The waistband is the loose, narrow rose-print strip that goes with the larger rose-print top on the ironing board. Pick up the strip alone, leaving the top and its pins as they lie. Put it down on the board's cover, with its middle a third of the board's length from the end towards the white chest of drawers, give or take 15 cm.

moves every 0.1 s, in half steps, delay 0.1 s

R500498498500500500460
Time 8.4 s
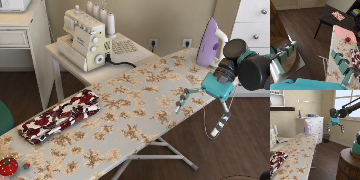C538 R551652404448562442422493563116

R496500501500502498460
R490502508501504496460
R480504519501506494500
R470508529502512488460
R458514541503518484460
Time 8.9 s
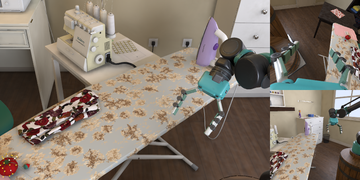C538 R548653407448565444425496565101

R448518552503524482460
R438520562506528481470
R433522567506532481500
R431522567507534483500
R431524567509536485500
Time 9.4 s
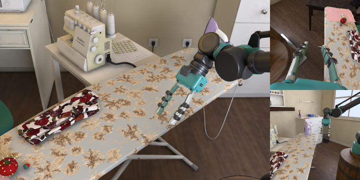C538 R531659423449576459443505582050

R433524569508536487500
R432524571508536491500
R430524571509538494500
R431526569511540496500
R431526569510538500500
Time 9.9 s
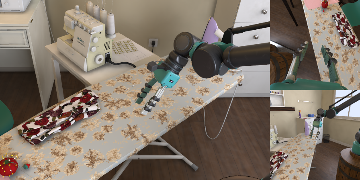C538 R512667442447583483474504596050

R430526571510538502500
R430528571509538506500
R431528569509538508500
R433528569508538510500
R431528569508536514500
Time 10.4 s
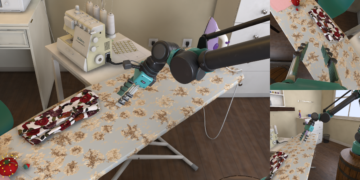C538 R493675461443582508509496600050

R431530569509536518500
R433532567509534518500
R433534567507532519500
R433534567506532523500
R433536565506530525500
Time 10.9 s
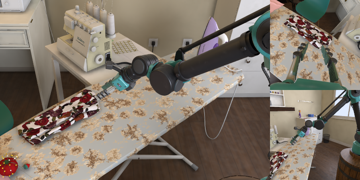C538 R473685480437571532540494592050

R436540564505528527500
R438546560504522521500
R443550555504512511500
R453548546503504505500
R466544532
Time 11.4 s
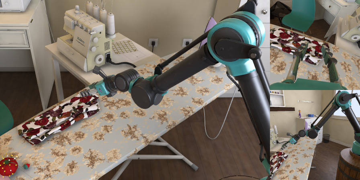C538 R454699497433558547557500582050

R480532521
R490520510
R497510504
R500502500
hold
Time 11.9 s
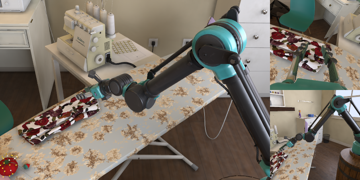C538 R451705500433557547557500582050

hold
hold
hold
R502494498
R503492496
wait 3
R500500502
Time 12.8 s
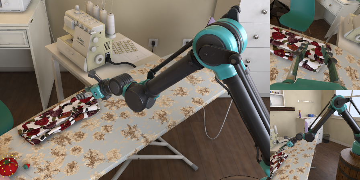C538 R451705500433557547557500582050

R497506504
R495516505
R490526508
R488538510
R488544510
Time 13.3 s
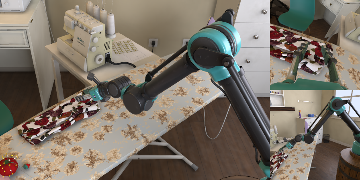C538 R449710502433557547557500582050

R490540508
R495534505500500500460
R498522502498500500460
R500512500498500500460
R502502498500500500500
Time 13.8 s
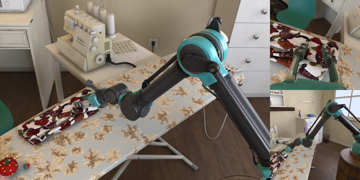C538 R447720504433558546557500582047

R502498498500500500490
R502496498500500500490
R500496498500500500490
R500496498500500500490
R502496498500500500490
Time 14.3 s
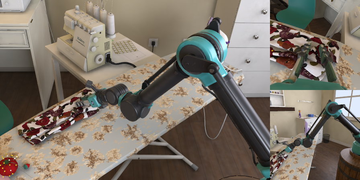C538 R447720504433558546557500582032

R502496500500500500490
R502496500500500500490
R502498498500500500490
R502496498500500500490
R500496498500500500492
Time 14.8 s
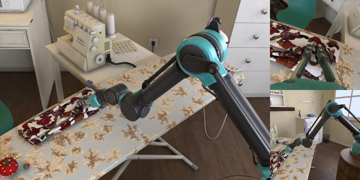C538 R447721504433558546557500582012

R500496498500500500494
R502496498502500500494
hold
hold
hold
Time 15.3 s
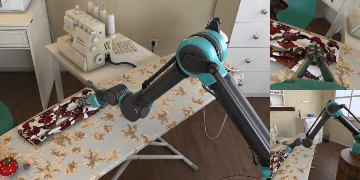C538 R447720504433557547557499582004

R500488500
R500478500
R502460498
R502444498
R502436498
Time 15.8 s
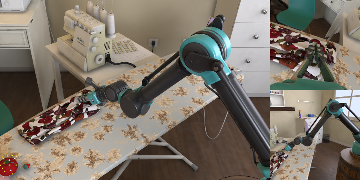C538 R447715504433558547557499582004

R502438498500500502500
R502452498
R502470500
R500484500
hold
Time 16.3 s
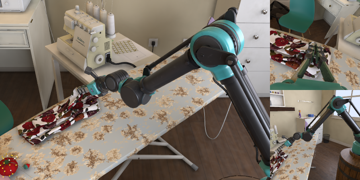C538 R447703504433558546557500582004

hold
hold
hold
R502488498
R502476498
R502460498
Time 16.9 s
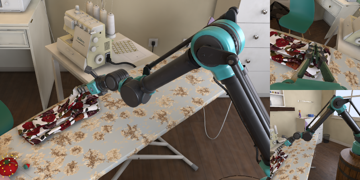C538 R447702504433557547557500582004

R502442498
R505422497500502500500
R507406497
R507396495502502500500
R509392496
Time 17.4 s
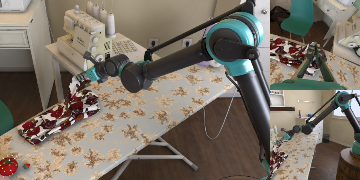C538 R448680503434558547558500582004

R513390494500502502500
R519390493500502502500
R524392492502502502500
R528394493
R538398495502502502500
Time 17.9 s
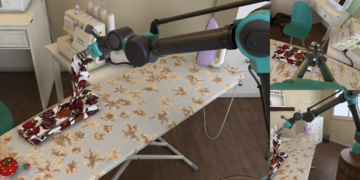C538 R452654502434558548559500581004

R552404495502504500500
R569418500
R584440505502502502500
R597472514
R602500520500502500500
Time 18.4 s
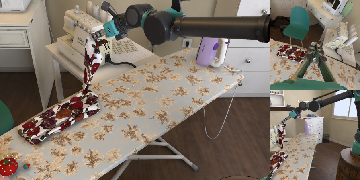C538 R469634503435557550561500579004

R599524528500502500500
R592538531500504500500
R587548534
R583554535
R580558539500502498500
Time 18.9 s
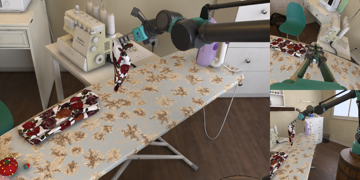C538 R497645512436557551562500578004

R578560541500504498500
R574562540
R572564539
R572566541500502500500
R569566543500504500500
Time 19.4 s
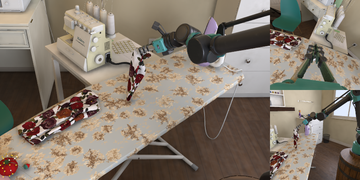C538 R517663524436557552563500577004

R567566545
R567568545498502498500
R565568544498504498500
R565568544
R563568546
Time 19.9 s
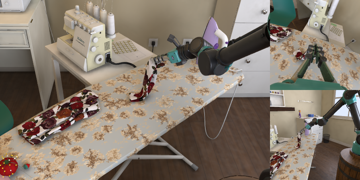C538 R533680535438557554565500576004

R562568548500502498500
R562568548
R561568548498504498500
R561570548
R561568548
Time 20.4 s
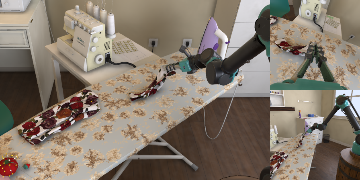C538 R550700548439557555567500575004

R559566547500502500500
R553562544
R542550536
R533538528500502498500
R523526518
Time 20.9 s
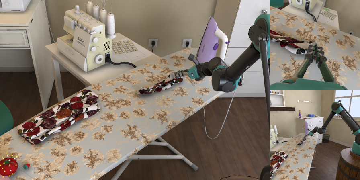C538 R565718561439557555567500574004

R514514511
R507504505
hold
hold
hold
hold
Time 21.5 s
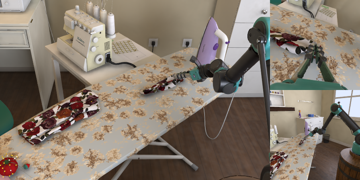C538 R567721563440557556568500573004

hold
R496498497
hold
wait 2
R500496500500502500536
hold
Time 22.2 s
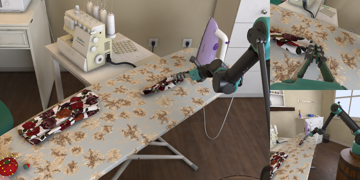C538 R567721563440557556568500573004

R500498498500500500500
R500498498
hold
hold
hold
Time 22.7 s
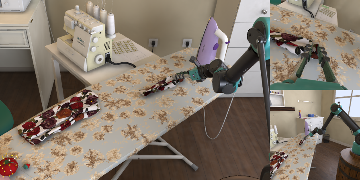C538 R567721563440557556568500573026

hold
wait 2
R500492498
R500486498
R501476496500500500540
R503462494500500500540
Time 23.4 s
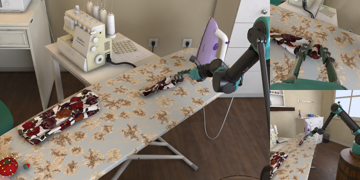C538 R567720563440557556568500573040

R510448490500500500540
R518434481500500500540
R525428474500500500540
R530428469502500500540
R532436469502500500537
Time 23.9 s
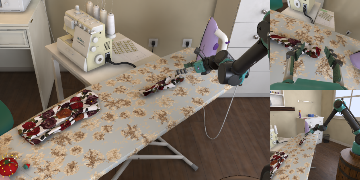C538 R570706559440558556568500573079

R527448472
R520464477
R515476484
R508486491
hold
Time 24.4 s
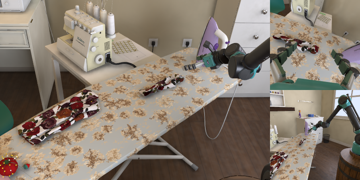C538 R577694553440557556568500573116

hold
hold
R500496498
hold
R502496498
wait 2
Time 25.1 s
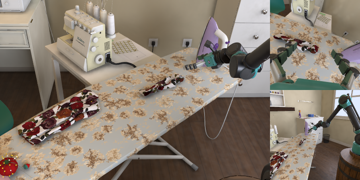C538 R578693553440557556568500573116

hold
hold
hold
hold
hold
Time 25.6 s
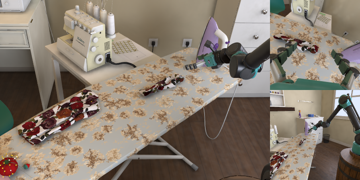C538 R578693553440557556568500573116

hold
hold
hold
hold
hold
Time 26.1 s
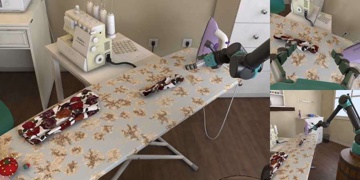C538 R578693553440557556568500573116

done
